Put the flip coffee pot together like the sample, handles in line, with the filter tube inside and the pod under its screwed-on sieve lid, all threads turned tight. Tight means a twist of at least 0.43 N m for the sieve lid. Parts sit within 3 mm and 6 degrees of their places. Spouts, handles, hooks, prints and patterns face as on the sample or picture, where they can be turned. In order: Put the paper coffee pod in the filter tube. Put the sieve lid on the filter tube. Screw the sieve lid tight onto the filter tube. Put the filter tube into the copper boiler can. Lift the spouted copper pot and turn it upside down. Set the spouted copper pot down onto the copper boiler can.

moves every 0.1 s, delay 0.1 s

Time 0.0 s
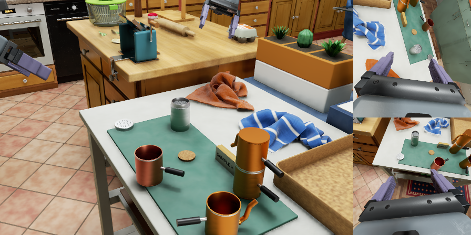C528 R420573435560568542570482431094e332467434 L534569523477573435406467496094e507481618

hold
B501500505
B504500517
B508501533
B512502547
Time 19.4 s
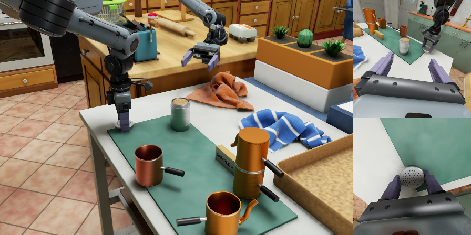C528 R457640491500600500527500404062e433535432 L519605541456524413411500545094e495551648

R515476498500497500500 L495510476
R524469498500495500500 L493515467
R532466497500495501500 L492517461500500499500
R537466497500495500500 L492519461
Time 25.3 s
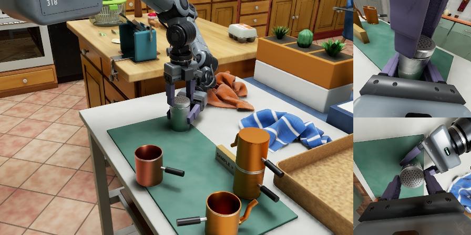C528 R505618490500600500584500555062e449505462 L503631487456524414411500546063e508573610

R500502501500543500500e499524485
R500502501500553500500
R500502501500554500500
R500502501501554500500
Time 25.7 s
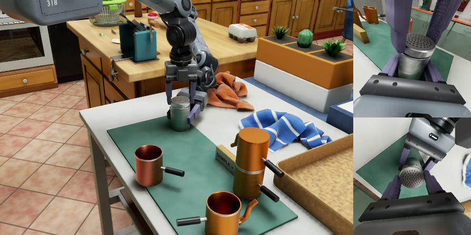C528 R505618490500600500600500493062e448514456 L503631487456524414411500546063e508573610

R500502501501555500500
R501502501500555500500
R501502501500555500500e500514496
R501502501500555500500
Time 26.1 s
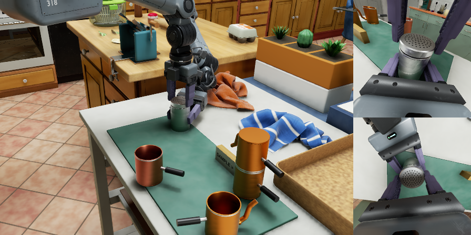C528 R505618490500600500562500422062e448521454 L503631487456524414411500546063e508573610

R501502501500555500500e501506499 L499501500
R500502500500555500500e501500499
R500502500500555499500e500500500
R500502500500554500500e500503499 Le500499500
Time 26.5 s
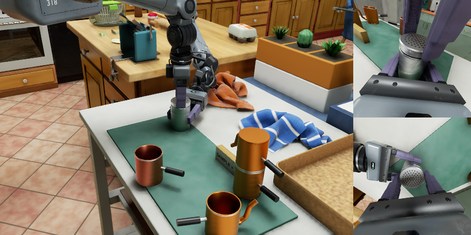C528 R505618491500600500483500401062e448522453 L503631487456524414411500546063e508572609

R501502500500554500500e501501500
R500501500500554500500e500498500
R500501500500554500500e500501501 Le500500501
R500501500500554500500e499502499
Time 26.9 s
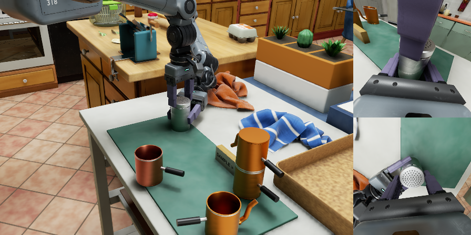C528 R505618491500600501416500446062e448522453 L503631487456524414411500546063e508573610

R500501500500555500500e499499500
R500501500500555500500e501500502
R500501500500554500500e501502501 Le500500501
R501501499500554501500e500501502
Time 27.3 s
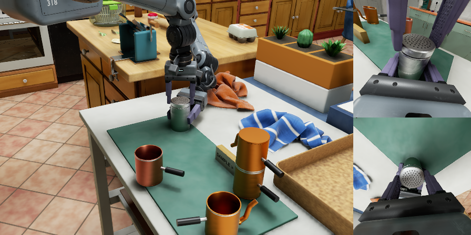C528 R505618491500600500401500517062e447522453 L503631487456524414411500546063e508572610

R500501500500553501500e501501501
R500501500500554500500e500500500
R499501500500554500500e500499499
R499501500500554500500e500502499
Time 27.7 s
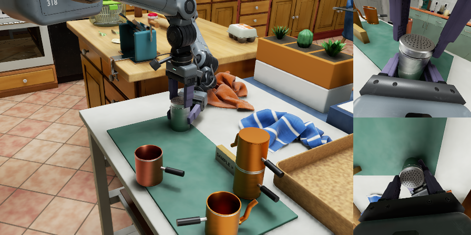C528 R505618491500600500455500589062e448522453 L503631487456524414411500546063e509573610

R500501500500550501500e501500502
R500501500501530501500
R499501500500510500500
hold
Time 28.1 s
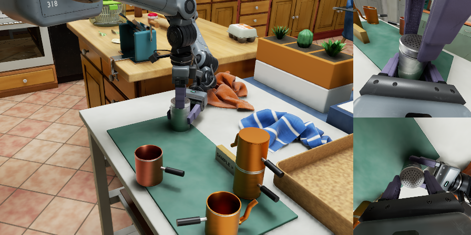C528 R505618490500600500510500600062e448522453 L503631487456524414411500546063e509574610

hold
R499501501500500500510
hold
hold
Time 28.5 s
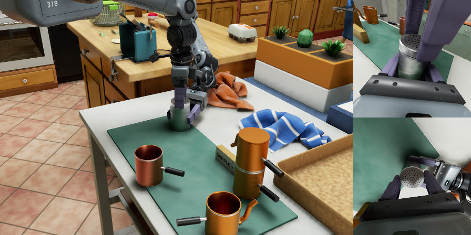C528 R505618490500600500512500599062e448522453 L503631487456524414411500546063e509574610

hold
hold
R500499500
hold
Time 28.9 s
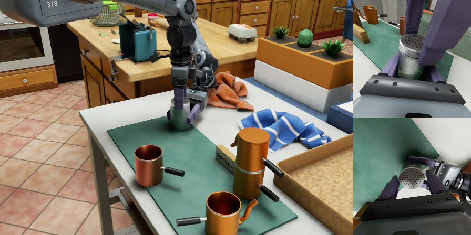C528 R505619491500600500512500599072e448522453 L503631487456524414411500546063e509574610

hold
hold
hold
R500500500500497500500
R500500500500482500500
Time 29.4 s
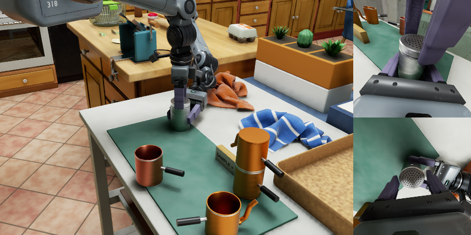C528 R505618490500600500510500600072e448522453 L503631487456524414411500546063e509574611

R499500500500465500500
R499501501501454500500
R499501501500449500500e502482508
R500500500500447500500
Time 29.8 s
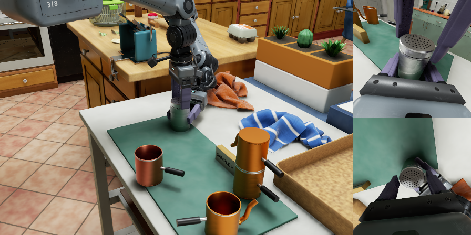C528 R505619491500600500447500585072e448517455 L503631487456524414411500546063e509574611

R500499500500446500500
R499500500500446500500
R499500500500446500500e500495502
R500500500500446500500e500500500
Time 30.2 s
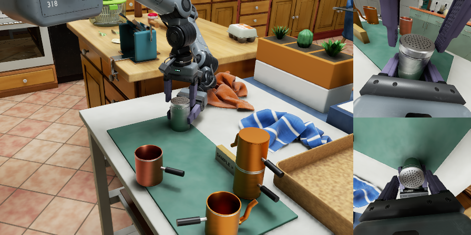C528 R505618491500600500402500518072e448512458 L503631487456524414411500546063e509574610

R500500500500446500500e500501500
R500500500500446500500e500500500
R500500500501447500500e500499500
R500500500501446500500e500499500
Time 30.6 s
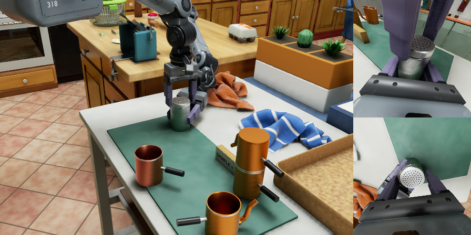C528 R505618491500600500420500439072e448512458 L503631487456524414411500546063e509574610

R500500500500446500500e500501500
R500500500500446500500e500503499
R499501500500446500500e500502499
R499501500500446499500e500499500
